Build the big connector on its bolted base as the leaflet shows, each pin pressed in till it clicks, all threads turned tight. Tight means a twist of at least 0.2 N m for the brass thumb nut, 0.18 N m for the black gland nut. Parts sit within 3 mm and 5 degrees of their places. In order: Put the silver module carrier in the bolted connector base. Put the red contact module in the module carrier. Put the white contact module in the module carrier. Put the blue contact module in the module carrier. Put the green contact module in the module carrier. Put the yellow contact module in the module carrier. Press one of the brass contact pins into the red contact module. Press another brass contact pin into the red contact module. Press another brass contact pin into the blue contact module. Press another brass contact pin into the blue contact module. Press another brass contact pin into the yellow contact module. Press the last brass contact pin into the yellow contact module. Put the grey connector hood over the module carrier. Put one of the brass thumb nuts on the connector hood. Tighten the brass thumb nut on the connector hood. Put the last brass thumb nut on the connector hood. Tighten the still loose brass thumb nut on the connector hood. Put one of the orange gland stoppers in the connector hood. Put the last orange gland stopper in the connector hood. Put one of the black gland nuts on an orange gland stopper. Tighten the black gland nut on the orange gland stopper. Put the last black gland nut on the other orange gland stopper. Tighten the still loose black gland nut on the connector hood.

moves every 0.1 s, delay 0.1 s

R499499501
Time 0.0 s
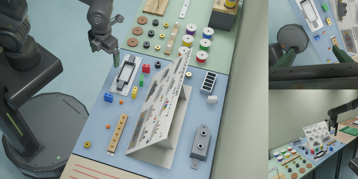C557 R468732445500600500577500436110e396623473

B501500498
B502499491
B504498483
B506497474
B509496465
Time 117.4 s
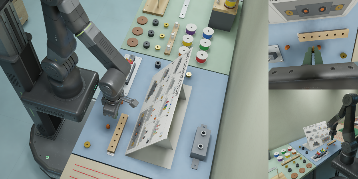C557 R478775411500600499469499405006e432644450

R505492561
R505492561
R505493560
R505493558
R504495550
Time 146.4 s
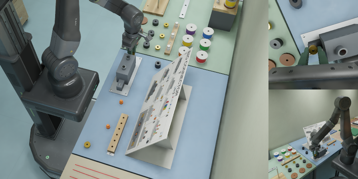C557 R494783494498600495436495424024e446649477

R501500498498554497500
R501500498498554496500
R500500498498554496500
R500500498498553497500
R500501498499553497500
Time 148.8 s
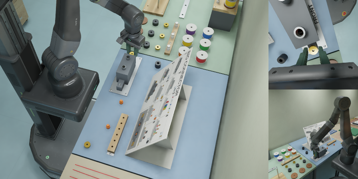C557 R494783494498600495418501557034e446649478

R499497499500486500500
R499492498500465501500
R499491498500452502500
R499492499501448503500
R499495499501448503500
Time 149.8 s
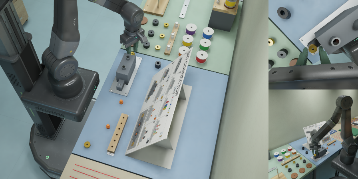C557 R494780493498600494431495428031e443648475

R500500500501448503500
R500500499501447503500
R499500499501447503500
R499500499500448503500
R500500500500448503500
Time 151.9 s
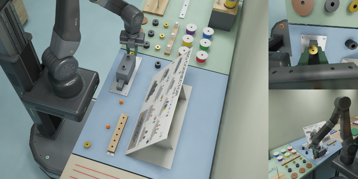C557 R494783493498600494594500466024e446649478

R500500499499553496500
R500500499498552496500
R500500499498552496500
R500500499498553496500
R501500499498553497500
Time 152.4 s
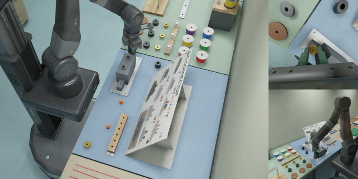C557 R494783494498600495534496406024e446649477

R501500498498553497500
R501500498498552496500
R501500498498552496500
R500500498498553497500
R500500497498553497500
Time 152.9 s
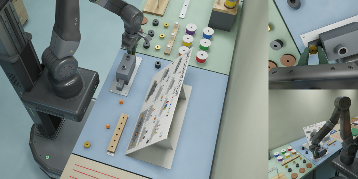C557 R494783494498600495433495426024e446649478

R500500497498553497500
R500500497498552497500
R500500497498552497500
R500500497498553497500
R499500497498553496500
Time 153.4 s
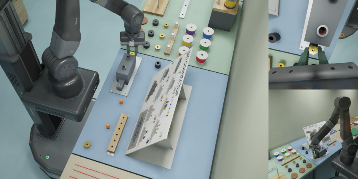C557 R494783494498600495401498515024e446649478

R499500497498539497500
R499500497499518498500
hold
hold
R500500499500500500500
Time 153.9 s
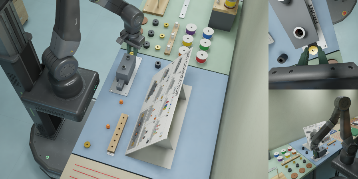C557 R494783494498600495418501557024e446649478

hold
hold
hold
R500500499500500500500
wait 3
R500500499500500500510
R500500499500500500507
hold
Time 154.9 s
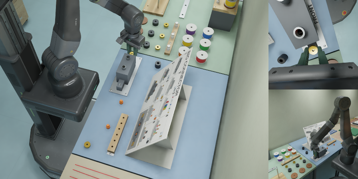C557 R494783494498600495418501557024e446649478

hold
R500499499500499500500
R499497499499484501500
R498493498500463502500
R498492498501451502500
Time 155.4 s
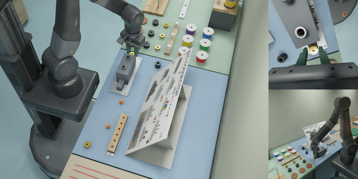C557 R494783494498600494410500543031e445648477

R499493498501448502500
R500495499501447503500
R500498499501447503500
R500499499501447503500
R499500499500447503500
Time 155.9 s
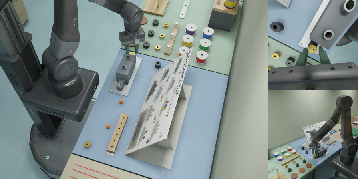C557 R494780493498600495414496449031e443648475

R500500500501448503500
R500500500501448503500
R500499499501447503500
R499499499501447503500
R500500499501448503500
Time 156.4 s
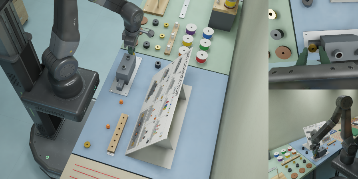C557 R494780493498600494495494400031e443648475

R500500499501448503500
R500500500501447503500
R499500500501447503500
R499503499501447503500
R500507499501448503500
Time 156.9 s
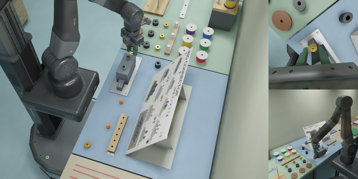C557 R494780493498600494580498440031e444648476

R500508499501448503500
R499506499501448503469
R499503499500463501500
R500501500500484500500
hold
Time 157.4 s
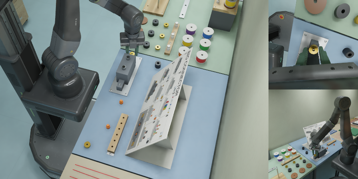C557 R494784493499600494599502517030e446649478

hold
hold
hold
R499499499500516500500
R499500499500537498500
R499500499499549497500
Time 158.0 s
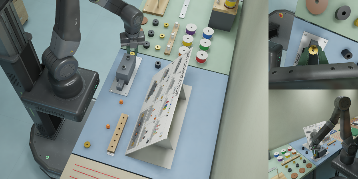C557 R494784493498600494600502501024e446649478

R499500499499552497500
R499500499499552497500
R499500499499552496500
R500500499498553496500
R500500498498553497500
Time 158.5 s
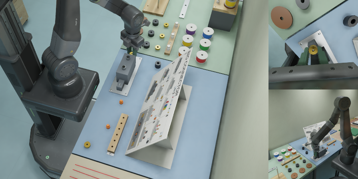C557 R494784494498600495566498425024e446649478

R500500498498553497500
R500500498497552496500
R500500498497552496500
R500500498498553497500
R500500497498553497500
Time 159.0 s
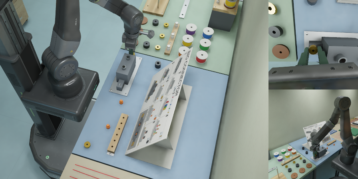C557 R494784494498600495464495407024e446649478

R500500497498552497500
R500500497498552497500
R500500497498553497500
R499500497498553497500
R499500496498552497500
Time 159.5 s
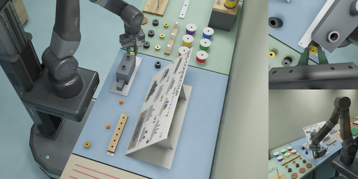C557 R494784494498600495402497478024e446649478

R499500496498552497500
R499500496498552497500
R499500496498537498500
R498500497498516499500
hold
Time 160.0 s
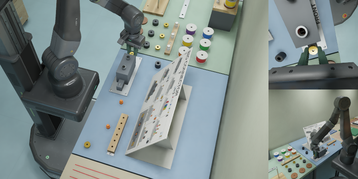C557 R494784494498600496417501556024e446649478

hold
R499499499500500500500
hold
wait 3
R499500499500500500500
hold
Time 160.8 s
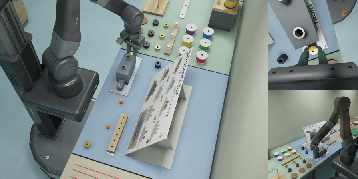C557 R494784494498600495418501557024e446649478

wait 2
R499500499500499500510
R499500499500499500507
hold
R499500499500500500500
R500498499499492500500
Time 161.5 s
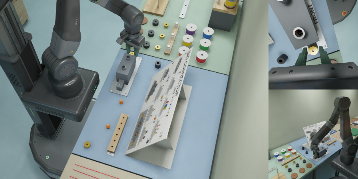C557 R494784494498600495418501557031e446649478

R499494498499471501500
R499491497500454502500
R499491498501448503500
R499494499501448503500
R500497499501448503500
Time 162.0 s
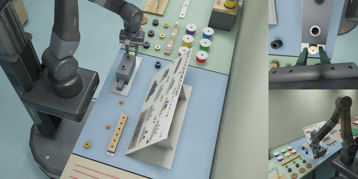C557 R493781493498600494400498494031e444648476

R500499499501447503500
R500500500501447503500
R500500500501447503500
R500500499501448503500
R500499499501448503500
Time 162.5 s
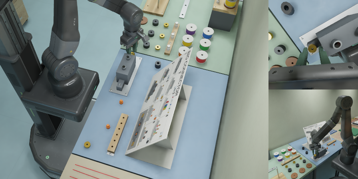C557 R494780493499600494450494413031e443648476

R499499499501447503500
R499500499501447503500
R500500499500448503500
R500500499500448503500
R500499500501447503500
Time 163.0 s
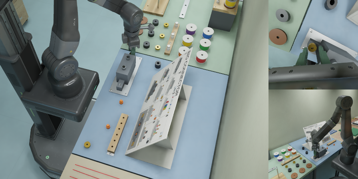C557 R494780493499600494544495410031e443648476

R499501500501447503500
R500505499501447503500
R500508499501447503500
R500507499501448503500
R499504500501456502469
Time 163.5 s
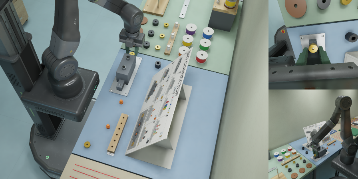C557 R494783493498600494599501487031e446648477

R499502500500476501500
hold
R498500498500499501500
hold
hold
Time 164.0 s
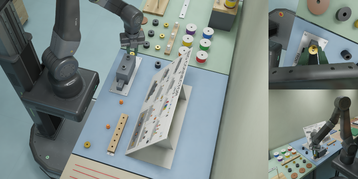C557 R494784493499600495598502519024e446649478

R498500498499509500500
R498500498499529499500
R498500498499546498500
R498500499499553497500
R499500498499554497500
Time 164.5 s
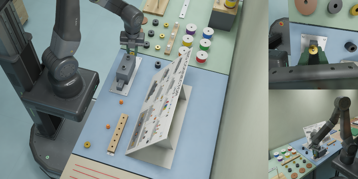C557 R494784493498600495596500473024e446649478

R499500498499554497500
R499500498498554496500
R499500498498554496500
R499500498498554497500
R500500498498554497500
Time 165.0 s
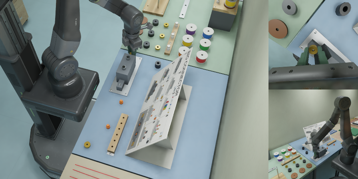C557 R494784494498600495531496405024e446649477

R500500497497554497500
R500500497497554497500
R500500497498554497500
R499500497498554497500
R499500496497554497500
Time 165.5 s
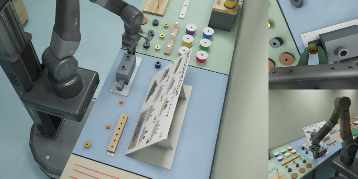C557 R494784494498600496446495416024e446649478

R499500496497554497500
R499500496498554497500
R499500496498554497500
R499500496498554497500
R498500496498554497500
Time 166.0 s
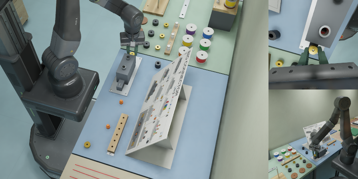C557 R494784494498600495400499508024e446649478

R498500496498546497500
R498500496498526498500
hold
R498500496499502500500
hold
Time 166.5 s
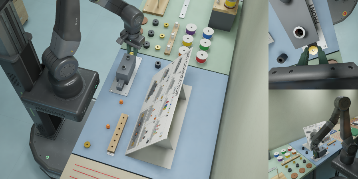C557 R494784494498600495417501556024e446649478

hold
R500500499500500500500
hold
hold
hold
R500500499500500500500
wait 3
R500500499500500500510
R500500499500500500507
hold
hold
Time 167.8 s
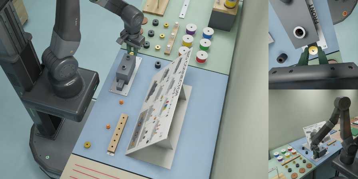C557 R494784494498600495417501556024e446649478

hold
hold
R499499500500498500500
R498496498499481501500
R497492496500461502500
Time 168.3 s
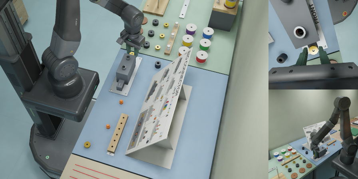C557 R494784494498600495415501552031e446649478

R498492497501450503500
R499493498501448503500
R500496499501447503500
R500498500501447503500
R500500500501447503500
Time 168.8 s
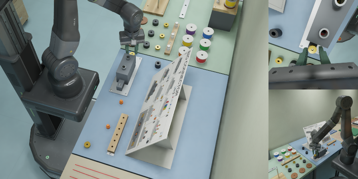C557 R493781493498600494407496462031e443648475

R500500500501448503500
R500500499501448503500
R500500499501447503500
R499500499501447503500
R499499499501448503500
